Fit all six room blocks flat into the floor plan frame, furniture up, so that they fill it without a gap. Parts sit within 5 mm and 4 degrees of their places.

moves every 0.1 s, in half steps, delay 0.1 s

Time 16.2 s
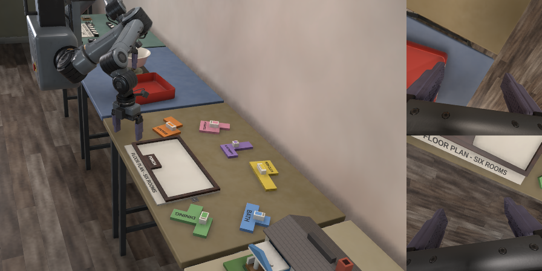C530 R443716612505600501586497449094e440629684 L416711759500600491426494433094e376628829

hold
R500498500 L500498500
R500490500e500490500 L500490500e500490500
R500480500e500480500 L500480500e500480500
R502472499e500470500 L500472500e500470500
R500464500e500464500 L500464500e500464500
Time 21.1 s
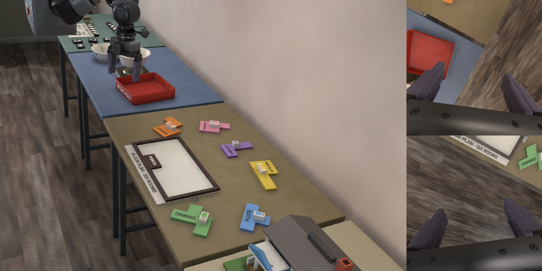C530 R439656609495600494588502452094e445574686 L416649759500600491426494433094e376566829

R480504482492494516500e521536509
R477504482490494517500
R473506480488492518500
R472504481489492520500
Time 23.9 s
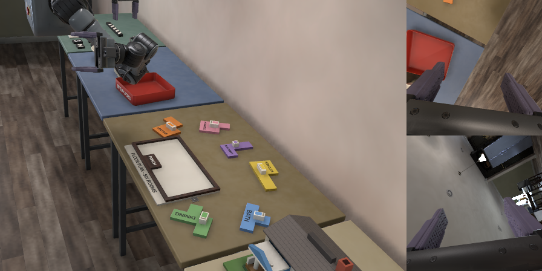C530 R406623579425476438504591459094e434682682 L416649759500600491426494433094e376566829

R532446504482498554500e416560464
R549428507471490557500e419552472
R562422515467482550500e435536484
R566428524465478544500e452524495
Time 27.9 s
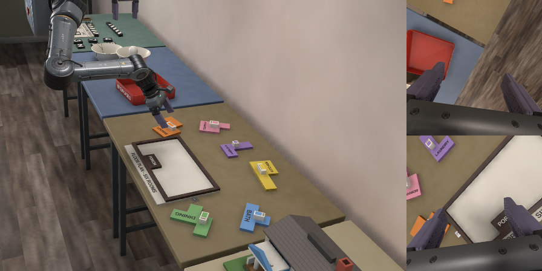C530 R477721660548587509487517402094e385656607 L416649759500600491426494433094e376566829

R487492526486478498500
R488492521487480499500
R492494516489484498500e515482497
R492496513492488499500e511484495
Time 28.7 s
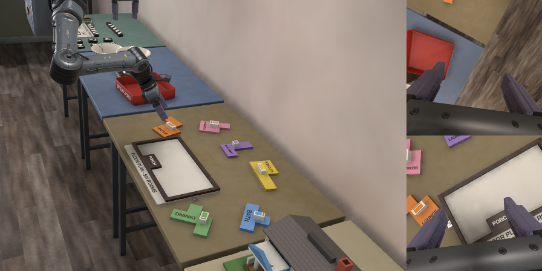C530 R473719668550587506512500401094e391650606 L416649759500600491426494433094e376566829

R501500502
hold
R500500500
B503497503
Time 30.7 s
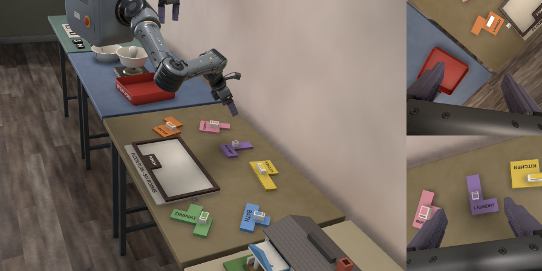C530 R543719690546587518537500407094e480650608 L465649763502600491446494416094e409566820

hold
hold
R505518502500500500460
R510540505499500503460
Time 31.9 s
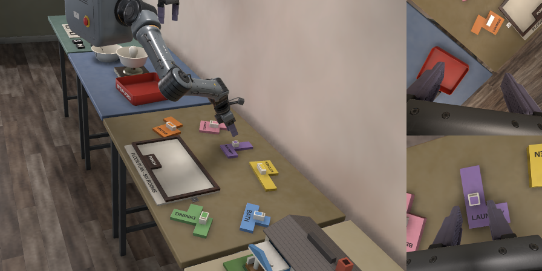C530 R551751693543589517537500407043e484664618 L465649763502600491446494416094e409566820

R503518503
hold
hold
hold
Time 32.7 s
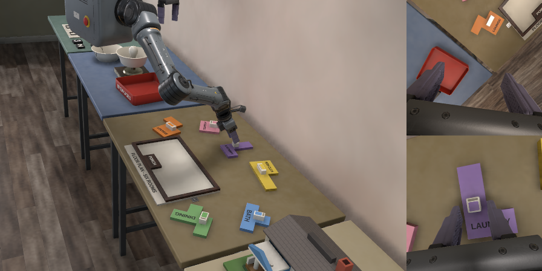C530 R554760695543589517537500407043e484669622 L465649763502600491446494416094e409566820

R517536506
R510524505500500500460
R505510502500500500460
R500502500500500500460
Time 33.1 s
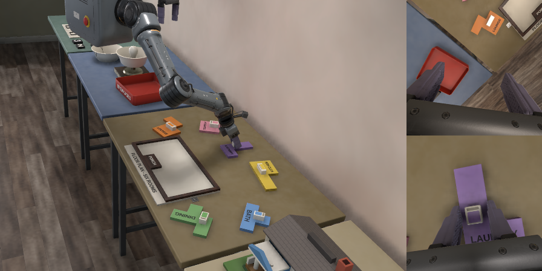C530 R557767696542589517537500407043e484674627 L465649763502600491446494416094e409566820

hold
hold
R502500499498500501467
hold
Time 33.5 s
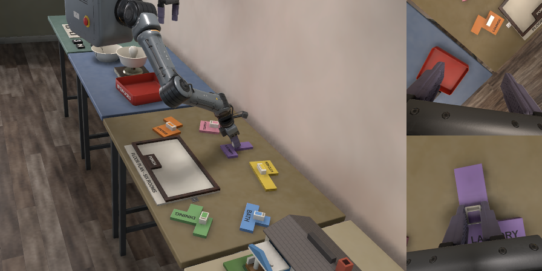C530 R557767696542589517537500407024e484674627 L465649763502600491446494416094e409566820

hold
R498498501
R497480499
R493458498
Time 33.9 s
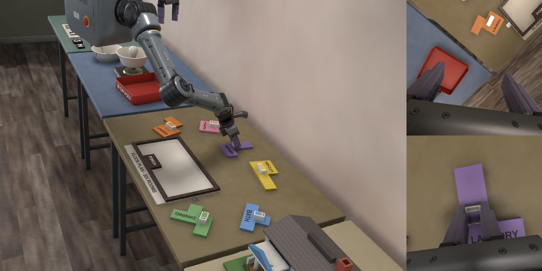C530 R557766696542589516537500407023e484674627 L465649763502600491446494416094e409566820

R477436496e496466467
R455424493e490454457
R427436489e485446448
R405456486500498500500e478444446
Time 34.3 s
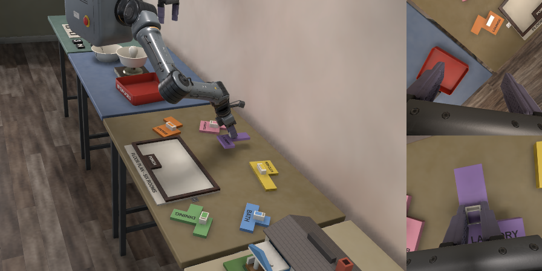C530 R550752695543589516537499407023e484667621 L465649763502600491446494416094e409566820

R390480486e467450451
R387494485500496500500e460458457
R386500485e456464461
R385502483500498500500e453470466
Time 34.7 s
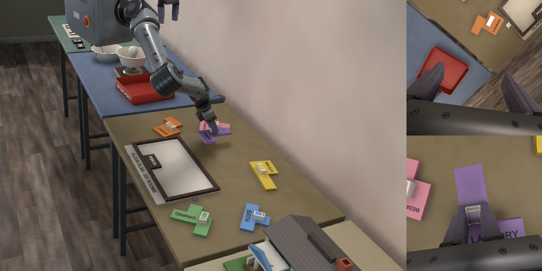C530 R526748691542589517539499408023e477656610 L465649763502600491446494416094e409566820

R385500483500498500500e450474470
R385500483500496500500e441484475
R387500485e430496479
R387502485502498499500e415506483
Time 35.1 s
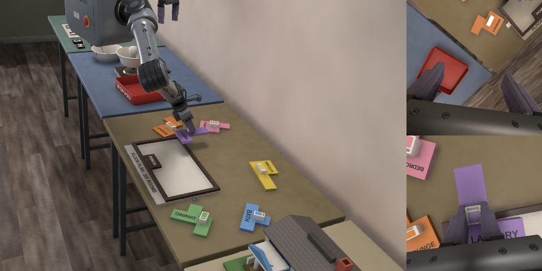C530 R500748688541589518541499409023e466650603 L465649763502600491446494416094e409566820

R387500485502498499500e429510493
R389502484e457512499
R400512484499498498500e474520505
R409526485e480530510
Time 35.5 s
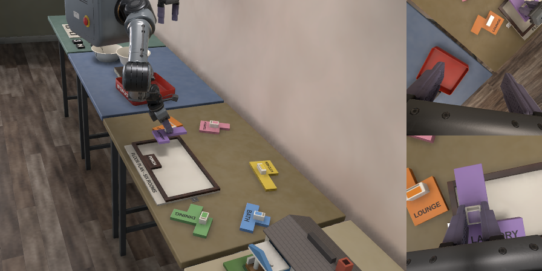C530 R475748684541589520542501409023e452652601 L465649763502600491446494416094e409566820

R430540490500498500500e492534514
R455546493e506532515
R477540496e516528515
R489530498e520522514
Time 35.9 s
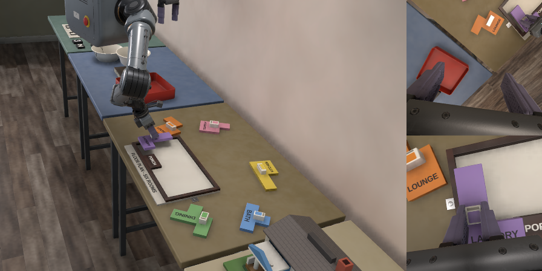C530 R462757682541589520543500410023e450658604 L465649763502600491446494416094e409566820

R497518499e514512508
Re506504504
hold
hold
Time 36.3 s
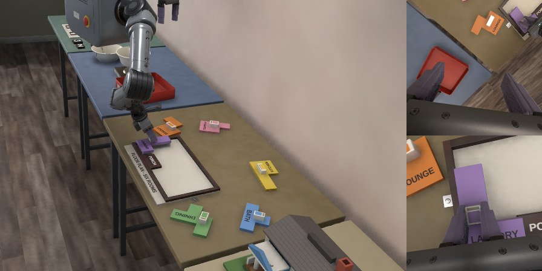C530 R461760682541589520543500410023e453661606 L465649763502600491446494416094e409566820

hold
R500502500
R501504502
R501508502
R500510500
R499510498
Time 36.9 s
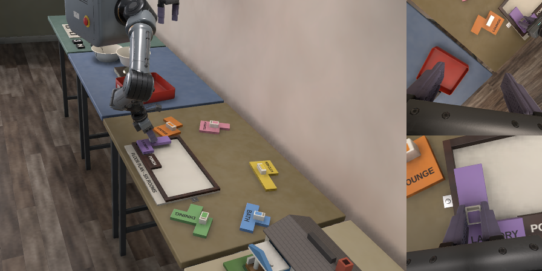C530 R461761682541589520543500410023e453662606 L465649763502600491446494416094e409566820

R500510500
R498512501
R498510501
R500506500
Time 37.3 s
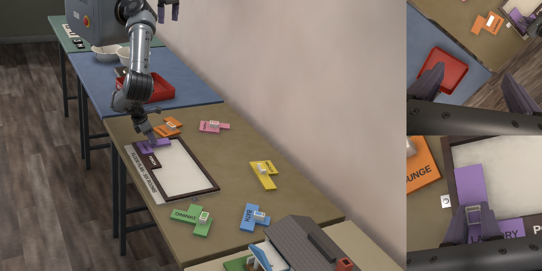C530 R461764682541589520543500410023e452663607 L465649763502600491446494416094e409566820

hold
hold
hold
R500500500502500499514
hold
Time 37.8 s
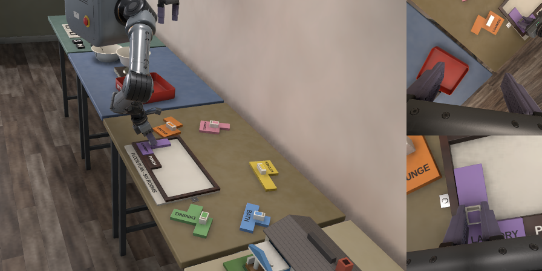C530 R461765682541589520543500410023e452663607 L465649763502600491446494416094e409566820

hold
R500500500
hold
hold
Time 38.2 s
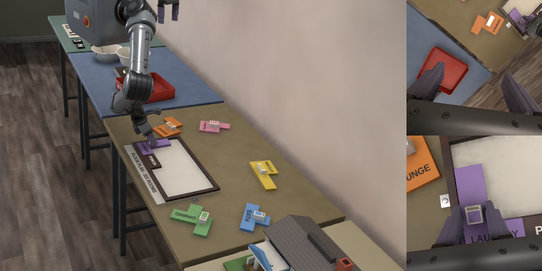C530 R461765682541589521543501410037e452663607 L465649763502600491446494416094e409566820

R501490502
R502472506500498500500
R508456521498496501500
R516444543498492501500
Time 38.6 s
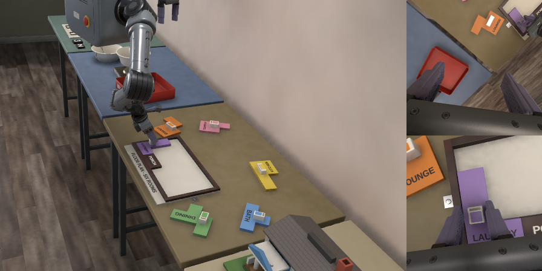C530 R461760683541589521544501410037e453662606 L465649763502600491446494416094e409566820

R523448568500488500537
R530466587500484500500
R535484598500482500500
R535496600500480500500
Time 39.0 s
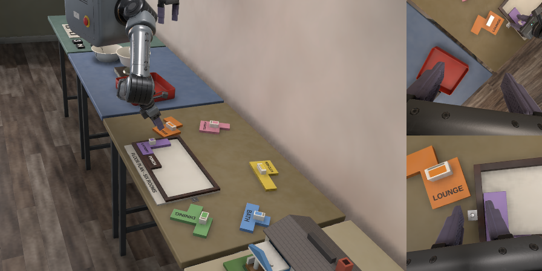C530 R467751699538589524553500415037e453667609 L465649763502600491446494416094e409566820

R534506590500482500500
R529514577500486500500
R519518557500490500500
R511520534500492500500
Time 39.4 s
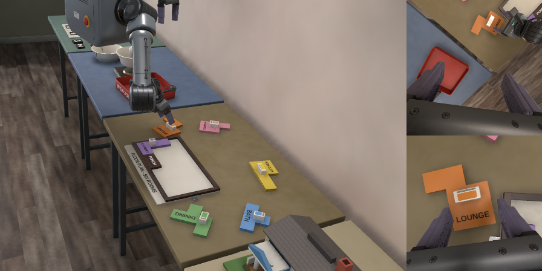C530 R474753718535589528563500422074e455679619 L465649763502600491446494416094e409566820

R506516515
R502508506
hold
hold
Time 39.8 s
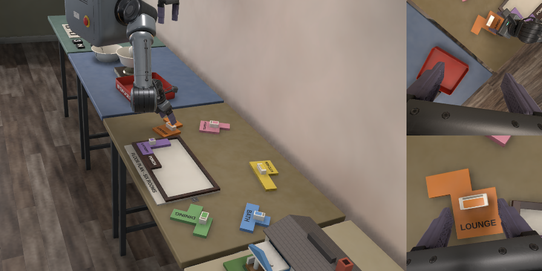C530 R475756721534589529565500424074e456682622 L465649763502600491446494416094e409566820

hold
R504514505
R510528509
R516538513
R518544513
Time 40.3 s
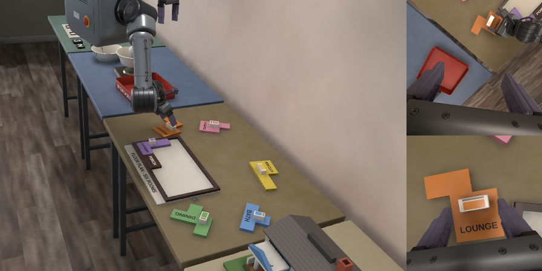C530 R476759723534589529565500424074e456683623 L465649763502600491446494416094e409566820

R513536512
R509522507500500500460
R503512503500500500460
R501504502500500500460
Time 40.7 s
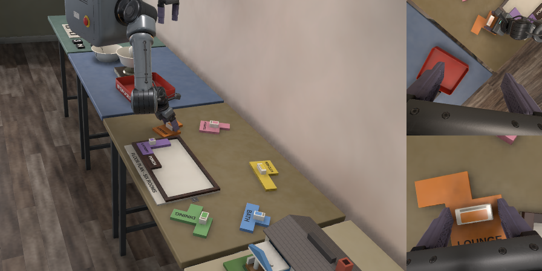C530 R479766725535589529565500424074e456686626 L465649763502600491446494416094e409566820

R500500500
hold
R500500500500500500460
R500500500500500500490
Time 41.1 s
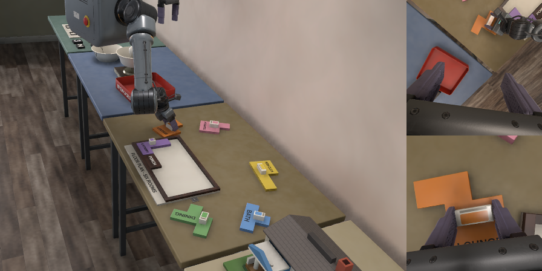C530 R479767725535589529565500424056e456686627 L465649763502600491446494416094e409566820

R500500500500500500490
R499496498500500500490
R501476497e498492490
R501454491e502484482
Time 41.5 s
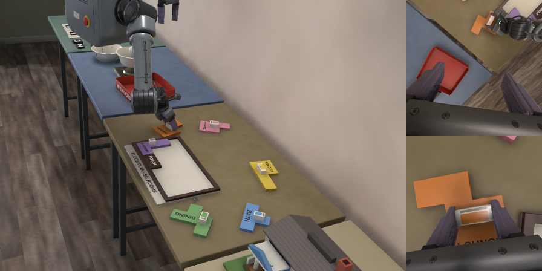C530 R479766725535589529565500424055e456686626 L465649763502600491446494416094e409566820

R501430470500504500500
R505416445500508500500
R507436412500512500500
R507466388500516500500
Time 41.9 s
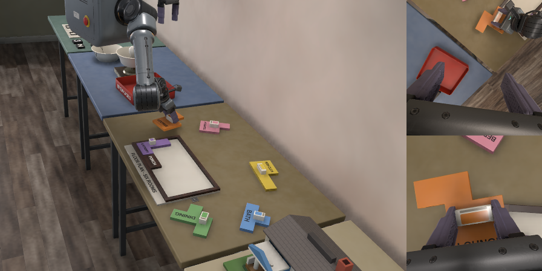C530 R480751716535589528562500421055e459678619 L465649763502600491446494416094e409566820

R509486375500518500500
R509498375500518500500
R509510381499516498500e583402488
R506522391499514498500e587428510
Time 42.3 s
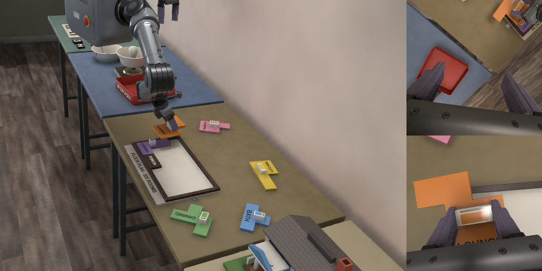C530 R481748689539589523551501414055e471653606 L465649763502600491446494416094e409566820

R508536414500512500500e554462514
R504548441498508501500e513496506
R499546468498504501500
R500536487
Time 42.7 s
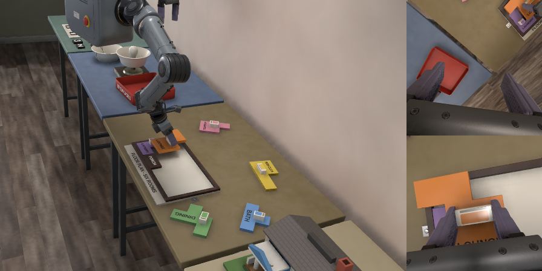C530 R482757672541589520544500410055e483644608 L465649763502600491446494416094e409566820

R500518496500502500500
hold
R500500500
hold
hold
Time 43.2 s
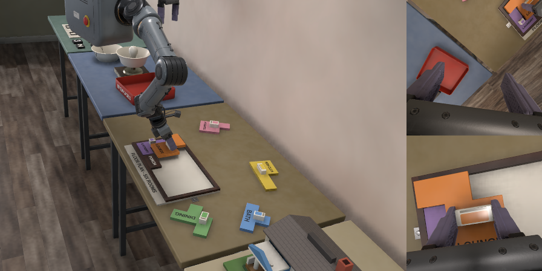C530 R482760671541589520543500410055e481646608 L465649763502600491446494416094e409566820

R498502501
R499504503
R501508502
R500508500
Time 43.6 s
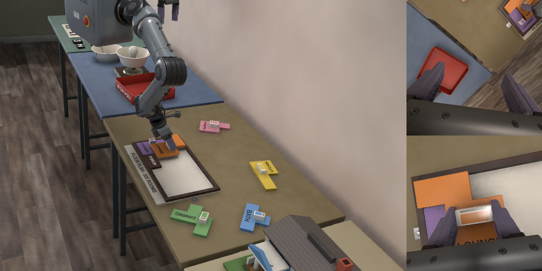C530 R482761672541589520543500410055e480647608 L465649763502600491446494416094e409566820

R500508500
R500508500
R500508500
R500508500
